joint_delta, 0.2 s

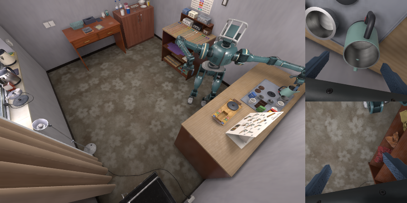R joints -7 111 12 128 109 -81 40, 325 -342 204, 0 0 -100, 0 100 0, 110. L joints 111 103 -93 47 71 -84 17, 169 848 168, 9 26 -96, -96 29 -2, 110. Torso joints 368. Base. Camera 1501 -378 1298, -51 -18 -84, -30 95 -3

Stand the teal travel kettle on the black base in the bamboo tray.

R501500500500500500500500 L499480493439507526469500 B500500500
